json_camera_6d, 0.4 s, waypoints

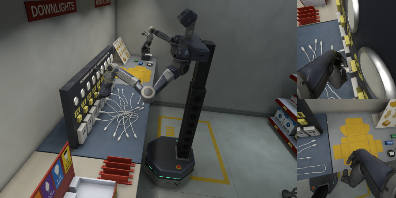R -22 -435 1821, 16 99 -3, -69 14 71, 10, tips 17 29 106, 18 65 108, 6 43 75, -10 41 66, -21 39 59. L -352 -23 1315, -50 41 77, 0 -88 47, 0, tips 8 -37 104, 20 -54 107, 6 -46 62, -10 -44 55, -22 -43 50. Base. Camera 850, 8 -86 -50
{"right": {"position": [-0.022, -0.435, 1.821], "rotation": [-0.707, 0.093, -0.701, -0.689, 0.136, 0.712], "gripper": 0.010, "thumb": [0.017, 0.029, 0.106], "index": [0.018, 0.065, 0.108], "middle": [0.006, 0.043, 0.075], "ring": [-0.010, 0.041, 0.066], "little": [-0.021, 0.039, 0.059]}, "left": {"position": [-0.352, -0.023, 1.315], "rotation": [-0.867, -0.234, -0.439, 0.001, -0.883, 0.469], "gripper": 0.000, "thumb": [0.008, -0.037, 0.104], "index": [0.020, -0.054, 0.107], "middle": [0.006, -0.046, 0.062], "ring": [-0.010, -0.044, 0.055], "little": [-0.022, -0.043, 0.050]}, "base": [0.000, 0.000, 0.000]}

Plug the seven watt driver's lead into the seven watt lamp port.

{"right": {"position": [-0.022, -0.435, 1.821], "rotation": [-0.707, 0.093, -0.701, -0.689, 0.137, 0.712], "gripper": 0.009, "thumb": [0.018, 0.030, 0.106], "index": [0.018, 0.065, 0.107], "middle": [0.006, 0.044, 0.075], "ring": [-0.010, 0.040, 0.066], "little": [-0.021, 0.039, 0.060]}, "left": {"position": [-0.363, -0.028, 1.316], "rotation": [-0.867, -0.234, -0.439, 0.001, -0.883, 0.469], "gripper": 0.000, "thumb": [0.019, -0.056, 0.094], "index": [0.024, -0.034, 0.089], "middle": [0.007, -0.046, 0.063], "ring": [-0.011, -0.044, 0.054], "little": [-0.022, -0.043, 0.050]}, "base": [0.000, 0.000, -0.001]}
